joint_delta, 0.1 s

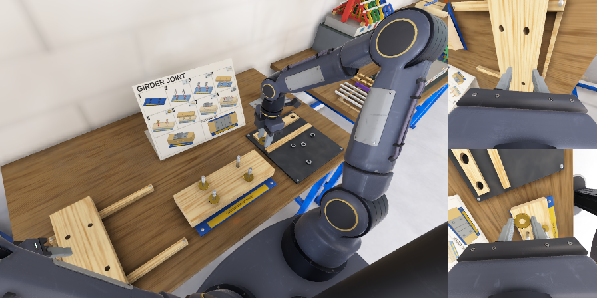R joints 4 21 -5 111 -25 48 -67, 412 -283 145, 0 0 -100, -97 24 0, 36. L joints 23 33 -23 91 25 58 122, 430 408 98, 12 -42 -90, 5 91 -42, 42. Torso joints 582. Base. Camera 43 192 760, 51 -41 -76, -59 -80 3

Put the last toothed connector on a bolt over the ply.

R425534519499495501602465 L500500500500500500500499
